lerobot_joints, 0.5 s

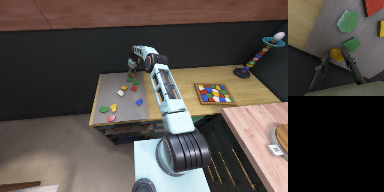R joints -3 77 20 37 -11 55 -37, 760 169 861, 17 20 -97, -75 66 0, 49. Torso joints 414. Base. Head -6 54. Camera -8 128 1540, 58 -6 -81, -10 -100 0
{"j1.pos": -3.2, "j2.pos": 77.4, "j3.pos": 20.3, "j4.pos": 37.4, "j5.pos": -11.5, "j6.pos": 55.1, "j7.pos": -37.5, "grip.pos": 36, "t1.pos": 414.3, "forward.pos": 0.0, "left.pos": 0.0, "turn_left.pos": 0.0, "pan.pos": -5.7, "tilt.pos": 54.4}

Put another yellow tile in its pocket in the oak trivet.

{"j1.pos": 1.1, "j2.pos": 68.5, "j3.pos": 19.8, "j4.pos": 49.0, "j5.pos": -10.7, "j6.pos": 52.8, "j7.pos": -35.4, "grip.pos": 29, "t1.pos": 414.3, "forward.pos": 0.0, "left.pos": 0.1, "turn_left.pos": 0.0, "pan.pos": -5.8, "tilt.pos": 54.2}
